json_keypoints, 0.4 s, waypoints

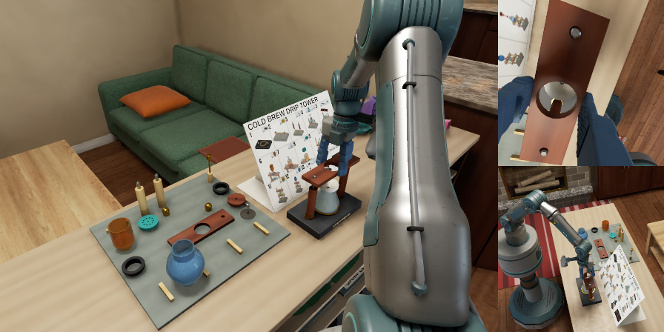R 514 -368 182, -9 -2 -100, -97 -23 9, 59. Base. Camera -33 223 713, 73 -39 -56, -47 -88 0
{"arm": {"points": [525.0, -364.6, 301.5, 552.5, -358.6, 178.4, 476.1, -376.5, 185.7]}, "base": [0.0, 0.0, 0.000]}

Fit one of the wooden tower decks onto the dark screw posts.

{"arm": {"points": [525.0, -364.5, 291.3, 548.2, -359.7, 168.7, 480.7, -375.4, 175.0]}, "base": [0.1, -0.2, 0.000]}
